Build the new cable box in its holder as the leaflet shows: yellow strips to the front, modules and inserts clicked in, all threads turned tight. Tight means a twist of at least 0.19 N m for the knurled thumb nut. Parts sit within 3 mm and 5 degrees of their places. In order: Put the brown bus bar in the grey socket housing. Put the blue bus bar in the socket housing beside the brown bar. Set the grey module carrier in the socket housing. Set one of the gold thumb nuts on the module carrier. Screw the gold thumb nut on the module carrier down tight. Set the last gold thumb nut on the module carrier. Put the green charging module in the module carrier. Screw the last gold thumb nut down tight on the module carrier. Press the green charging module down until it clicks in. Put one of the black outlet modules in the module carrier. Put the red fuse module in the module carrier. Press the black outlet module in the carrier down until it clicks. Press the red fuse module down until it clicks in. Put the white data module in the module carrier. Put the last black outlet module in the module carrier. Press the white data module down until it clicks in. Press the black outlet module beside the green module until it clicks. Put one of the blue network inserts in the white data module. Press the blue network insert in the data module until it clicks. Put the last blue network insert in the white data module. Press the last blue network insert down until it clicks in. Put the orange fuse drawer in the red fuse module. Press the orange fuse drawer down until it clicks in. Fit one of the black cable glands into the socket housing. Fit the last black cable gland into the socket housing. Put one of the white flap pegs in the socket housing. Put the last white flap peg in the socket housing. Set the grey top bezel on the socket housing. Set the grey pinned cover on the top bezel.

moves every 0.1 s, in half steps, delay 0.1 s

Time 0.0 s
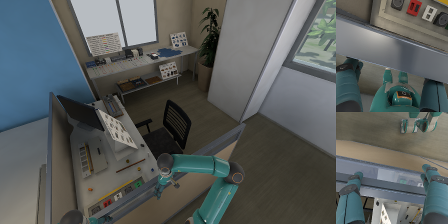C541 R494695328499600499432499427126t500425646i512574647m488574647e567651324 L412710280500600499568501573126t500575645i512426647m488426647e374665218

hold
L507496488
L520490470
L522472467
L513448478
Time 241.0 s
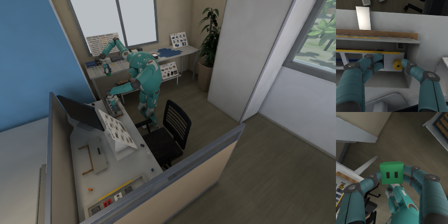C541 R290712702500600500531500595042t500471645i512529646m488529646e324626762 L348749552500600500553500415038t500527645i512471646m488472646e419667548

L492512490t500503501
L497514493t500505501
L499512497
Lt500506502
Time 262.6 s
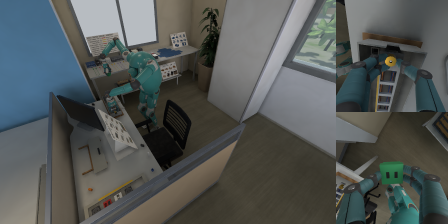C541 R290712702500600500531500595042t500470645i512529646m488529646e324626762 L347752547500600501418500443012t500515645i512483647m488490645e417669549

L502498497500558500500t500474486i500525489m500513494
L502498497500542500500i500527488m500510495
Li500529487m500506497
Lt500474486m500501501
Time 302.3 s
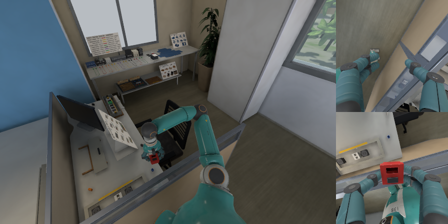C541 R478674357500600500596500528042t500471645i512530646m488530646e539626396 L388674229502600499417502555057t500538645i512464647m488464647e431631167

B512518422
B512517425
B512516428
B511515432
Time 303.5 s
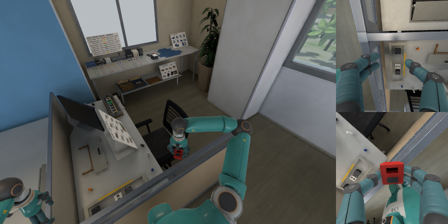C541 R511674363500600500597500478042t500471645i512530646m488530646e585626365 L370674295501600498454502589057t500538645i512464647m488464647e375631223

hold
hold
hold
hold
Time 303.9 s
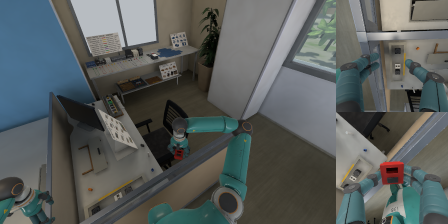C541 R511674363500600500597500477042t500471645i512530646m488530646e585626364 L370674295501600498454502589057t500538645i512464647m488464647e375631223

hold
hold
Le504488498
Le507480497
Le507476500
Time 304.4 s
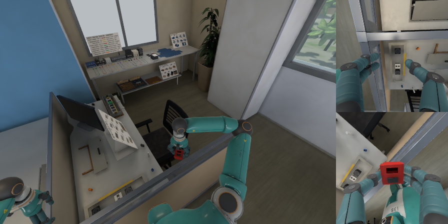C541 R511674363500600500597500477042t500471645i512530646m488530646e585626364 L370675295501600498454502589057t500538645i512464647m488464647e375630223

Le508474498
Le508474498
Le508476495
Le507478500
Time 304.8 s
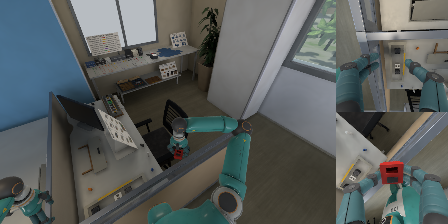C541 R511674363500600500597500477042t500471645i512530646m488530646e585626364 L370674295501600498454502589057t500538645i512464647m488464647e377625222

Le509476501
Re499494497 Le512474500
Re500498500 Le511476502
Re499510506 Le510478503
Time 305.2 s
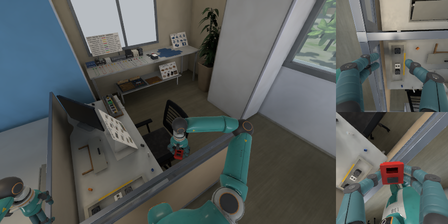C541 R511674363500600500597500477042t500471645i512530646m488530646e585625363 L370674295501600498454502589057t500538645i512464647m488464647e380619222

Le513476498
L500498500e513474501
Le514472504
Le516470505
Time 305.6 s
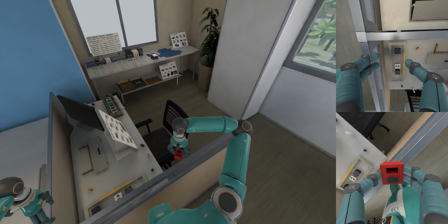C541 R511674363500600500597500477042t500471645i512530646m488530646e585626364 L370675295501600498454502589057t500538645i512464647m488464647e382614222

Le516470507
Le519468507
Le518472506
hold
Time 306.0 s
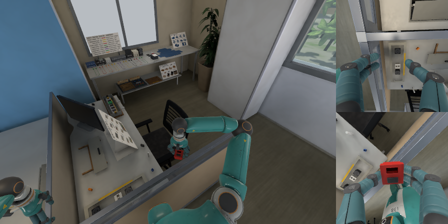C541 R511674363500600500597500477042t500471645i512530646m488530646e585626364 L370675295501600498454502589057t500538645i512464647m488464647e386607224

hold
hold
hold
L516504524e495504520
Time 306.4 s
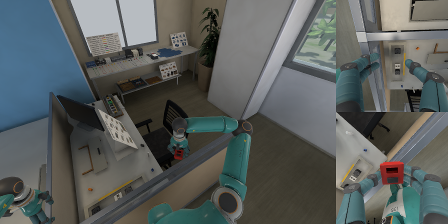C541 R511674363500600500597500477042t500471645i512530646m488530646e585626364 L370674295501600498454502589057t500538645i512464647m488464647e387606224

L534510548e493504543
L547516570498498499500e493506563
L558518583e490514575
L561524585498498499500e497512584
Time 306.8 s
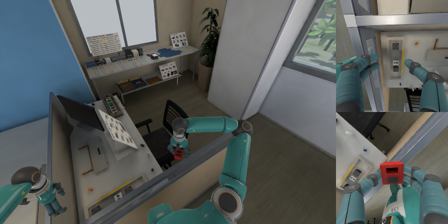C541 R511674363500600500597500477042t500471645i512530646m488530646e585626364 L378677307501600497453503588057t500538645i512464647m488464647e386606233

L562530583499498497500
L563536582498498496500
L562538579
L561548574498498499500
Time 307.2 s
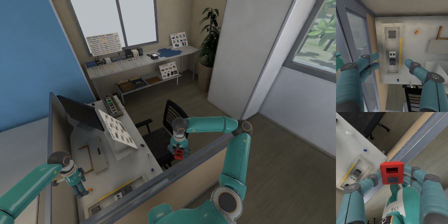C541 R511674363500600500597500477042t500471645i512530646m488530646e585627364 L392684325503600495452506587057t500538645i512464647m488464647e388608253

L561556569499496497500
L561566562499496497500
L560574552497498498500
L559580542497498498500e529534568
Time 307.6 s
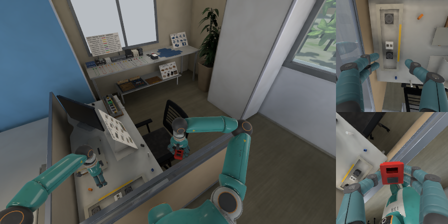C541 R511674363500600500597500477042t500471645i512530646m488530646e585627364 L406697339504600492450509586057t500538645i512464647m488464647e393613271

L555586533499498497500
L551592521499498497500
L545598510498498499500
L539598500498498499500
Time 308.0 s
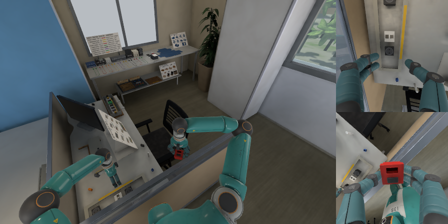C541 R511674363500600500597500477042t500471645i512530646m488530646e585626364 L418717345506599490449512585057t500538645i512464647m488464647e399622285

L537600492497498498500
L527596490
L518586492501498498500
Rt500527491i500476492m500476492 L510566494
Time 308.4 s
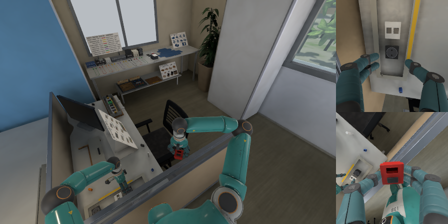C541 R511674363500600500597500477042t500471645i512530646m488530646e585626364 L425739344507599488447514584057t500538645i512464647m488464647e401634293

L503540499
L500518500
L500506500
hold
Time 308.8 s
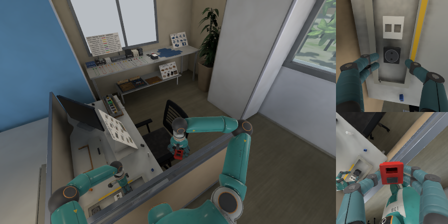C541 R511674363500600500597500477042t500470645i512529646m488529646e585626364 L426746343508599489447514584057t500538645i512464647m488464647e402641295

hold
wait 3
L505524496e509512508
L510548492497498501500e512526514
L508550495e511532513
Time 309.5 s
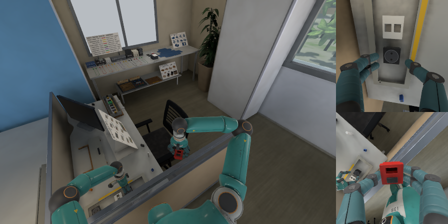C541 R511674363500600500597500477042t500470645i512529646m488529646e585626364 L426749343507599489447514584057t500538645i512464647m488464647e403642296

L502540497
L499516502
hold
hold
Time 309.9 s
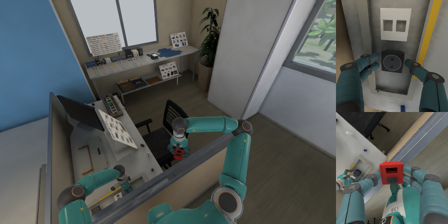C541 R511674363500600500597500477042t500470645i512529646m488529646e585626364 L427757342507599487446515583057t500538645i512464647m488464647e404648298

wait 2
L500500500t500495500i500505500m500505500
hold
Lt500495500i500505500m500505500
Lt500495500i500506500m500505500
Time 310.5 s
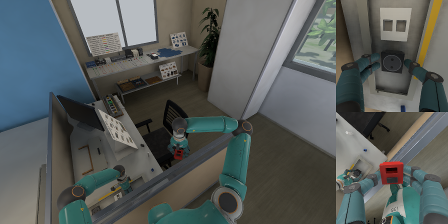C541 R511674363500600500597500477042t500470645i512529646m488529646e585626364 L427757342507599488446514583051t500534645i512467647m488467647e404648298

Lt500495500i500506500m500505500
Lt500500501i500501500m500501500
Lt500489498i500508498m500508498
Lt500478493i500517495m500516495
Lt500470488i500523492m500522493
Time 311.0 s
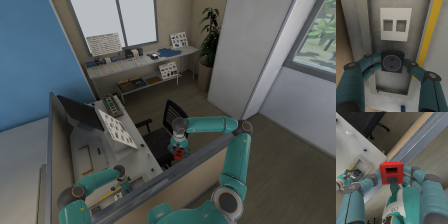C541 R511674363500600500597500477042t500470645i512529646m488529646e585626364 L427757342507599488446514583045t500532646i512470647m488470647e404648298

Li500522493
Lt500471489i500524493m500523494
Lm500523493
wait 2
R520500502500510500500 L500474500
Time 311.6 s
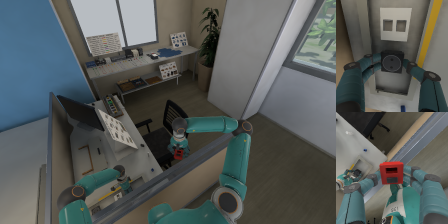C541 R511674363500600500597500477042t500470645i512529646m488529646e585626364 L427757342507599488446514583042t500530645i512471646m488471646e404648298

R543500507500520500500 L500446500
R562498509500526500500 L502422501
R571500510500532500500 L503414502500504500500
R576500513500536500500 L505430515500528500500
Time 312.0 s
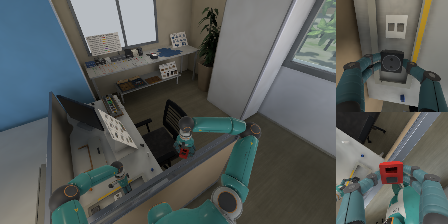C541 R522674364500600500593500462042t500470645i512529646m488529646e593627360 L427744342507599488447514583042t500530645i512471646m488471646e403640296

R576500513500536500500 L508458526498554499500
R574500512500534500500 L509484531498564499500
R576500513501536498500 L508494530500566500500
R577500511501536498500 L507498527501568503500
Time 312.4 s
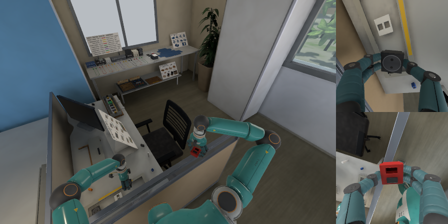C541 R538674367499600500579500438042t500470645i512529646m488529646e608627348 L429736348503599486483514598042t500530645i512471646m488471646e405637297

R575498510500534500500 L505498526501566503500
R560498508500528500500 L504500521500552500500
R541500506499518497500 L502502515500536500500
R520500505499510497500 L499502509500520500500
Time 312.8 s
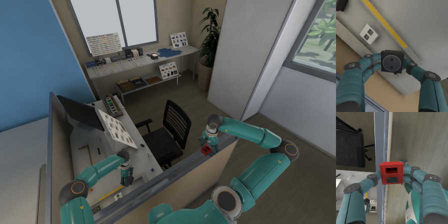C541 R553674369499600500562500422042t500470645i512529646m488529646e618628335 L430736353496599486526514595042t500530645i512471646m488471646e409640300

hold
hold
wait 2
R500500500 B500499500
B500497500
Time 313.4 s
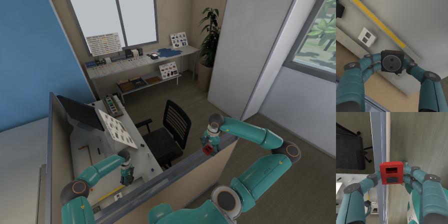C541 R555674369500600500560500420042t500470645i512529646m488529646e619628334 L430736354495599487532514594042t500530645i512471646m488471646e409641301

B500496500
B499494500
B499493500
B500492500
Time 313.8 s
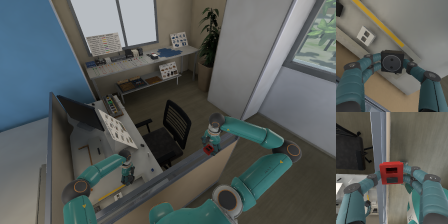C541 R556674370500600500560500420042t500470645i512529646m488529646e620628334 L431736354495599487532514594042t500530645i512471646m488471646e411641301

B500491500
B499489500
B499488500
B499487500
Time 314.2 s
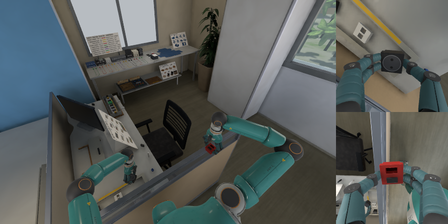C541 R560674372501600500560500420042t500470645i512529646m488529646e624628336 L435736356495599487532514594042t500530645i512471646m488471646e414641303

B499485500
L500500500 B499484500
B499483500
B499482500
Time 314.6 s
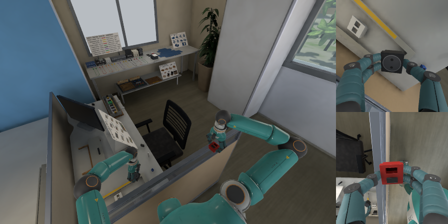C541 R565674375500600500560500420042t500470645i512529646m488529646e630628339 L441736359495599487532514594042t500530645i512471646m488471646e420641306

B499480500
B499479500
B499478501
B498477501
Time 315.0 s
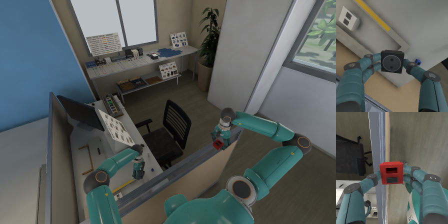C541 R573674379500600500560500420042t500470645i512529646m488529646e637628344 L448736364495599487532514594042t500530645i512471646m488471646e428641311

B498476500
B498475500
B498474500
B499473500
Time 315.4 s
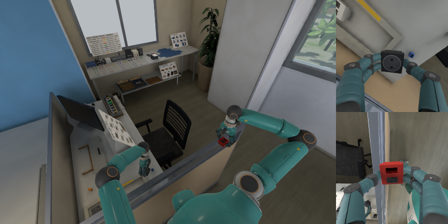C541 R582674384500600500560500420042t500470645i512529646m488529646e646628349 L458736368495599487532514594042t500530645i512471646m488471646e437641315

B499472500
B498471500
B498470500
B498469500
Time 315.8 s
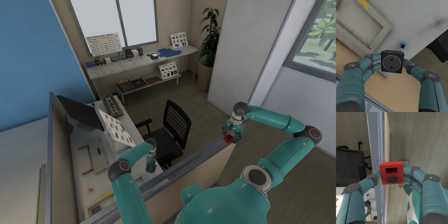C541 R593674391501600500560500420042t500470645i512529646m488529646e657628355 L468736375495599487532514594042t500530645i512471646m488471646e448641322

B498468500
B498467500
B498467500
B498466500
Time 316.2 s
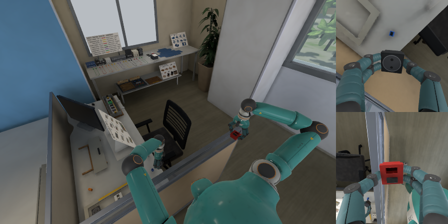C541 R606674397500600500560500420042t500470645i512529646m488529646e670628362 L481736381495599487532514594042t500530645i512471646m488471646e461641328

B498465500
B497464500
B497463500
B498463500
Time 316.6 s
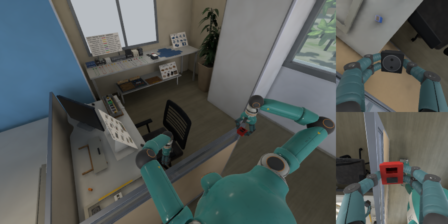C541 R619674405500600500560500420042t500470645i512529646m488529646e684628369 L495736389495599487532514594042t500530645i512471646m488471646e474641336

B498463500
B498463501
B498462501
B497461500
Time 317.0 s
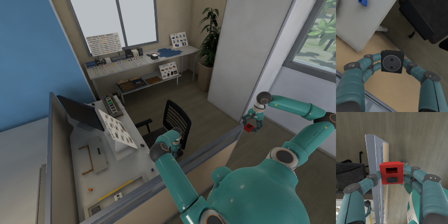C541 R634674413500600500560500420042t500470645i512529646m488529646e698628377 L509736397495599487531514594042t500530645i512471646m488471646e489641344

B497460500
B497460500
B498461500
B498461500
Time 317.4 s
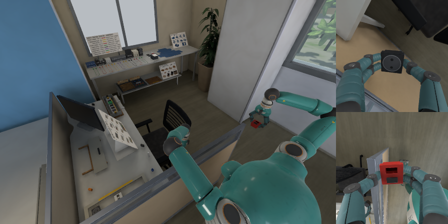C541 R650674421500600500560500420042t500470645i512529646m488529646e714628385 L525736405495599487531514594042t500530645i512471646m488471646e504641352

B497460500
B497459500
B498460500
B498460500
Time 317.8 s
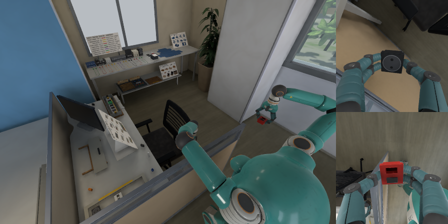C541 R665674430500600500560500420042t500470645i512529646m488529646e729628394 L540736413495599487531514594042t500530645i512471646m488471646e520641360

B497459500
B497459500
B497459500
B498460500
